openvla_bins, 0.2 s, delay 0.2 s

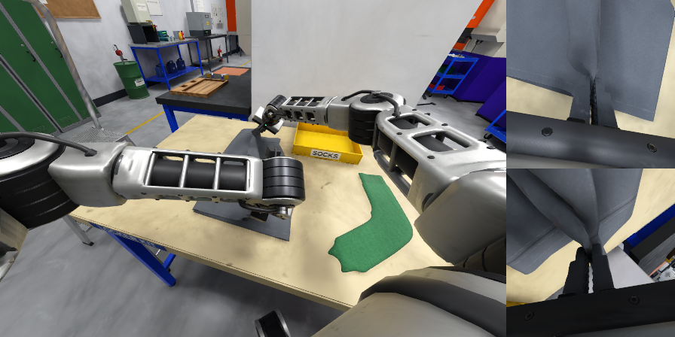R 36 -176 753, -22 11 97, -85 -51 -14, 7. L 9 91 428, -14 34 93, 92 38 0, 4. Base. Head -24 41. Camera 429, 0 -75 -66

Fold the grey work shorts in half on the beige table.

131 132 131 128 124 131 17 134 136 133 126 124 129 3 128 128 128 128 128
